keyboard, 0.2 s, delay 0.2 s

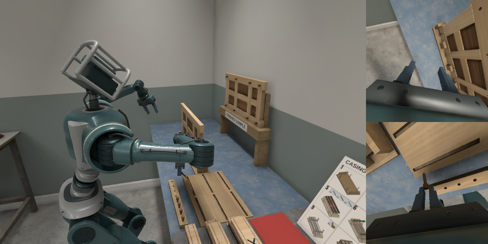R -39 615 956, -8 98 18, 0 18 -98, 11. L -225 398 1378, 31 91 27, 92 -21 -34, 59. Base. Camera 692, -1 33 94, 100 3 0

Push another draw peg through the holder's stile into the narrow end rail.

R> d3 f3 w22 q1 l8 x11
